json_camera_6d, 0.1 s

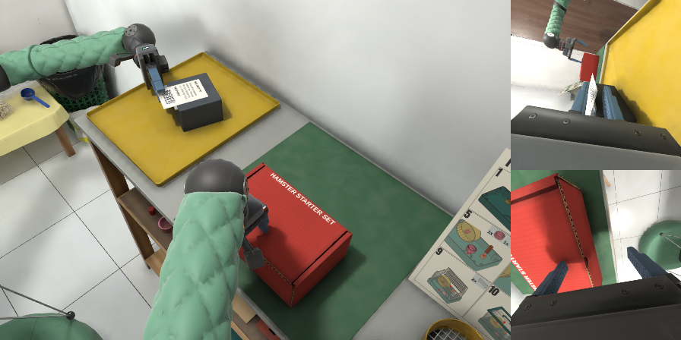R -29 142 739, 11 54 83, -71 63 -31, 109. L -239 -195 1041, 40 79 -47, -5 53 84, 25. Base. Camera 750, -1 -64 -77
{"right": {"position": [-0.029, 0.142, 0.739], "rotation": [0.691, 0.557, -0.460, -0.713, 0.627, -0.313], "gripper": 0.109}, "left": {"position": [-0.239, -0.195, 1.041], "rotation": [-0.917, 0.311, -0.250, -0.049, 0.533, 0.845], "gripper": 0.025}, "base": [0.000, 0.000, 0.000]}

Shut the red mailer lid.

{"right": {"position": [-0.029, 0.135, 0.731], "rotation": [0.692, 0.558, -0.459, -0.714, 0.626, -0.314], "gripper": 0.069}, "left": {"position": [-0.238, -0.195, 1.041], "rotation": [-0.917, 0.310, -0.250, -0.050, 0.533, 0.845], "gripper": 0.000}, "base": [0.000, 0.000, 0.000]}
